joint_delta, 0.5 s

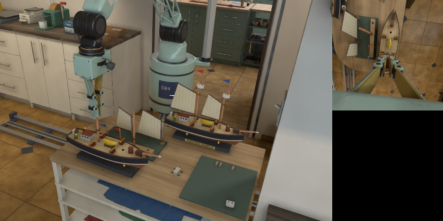R joints 13 39 92 -1 48 -87, 835 -193 1045, 0 -1 -100, 96 -28 0, 8. Torso joints 157. Base. Camera 1814 217 1635, -87 -12 -49, -16 99 4

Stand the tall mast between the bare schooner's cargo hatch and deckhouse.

R500506505500488500492
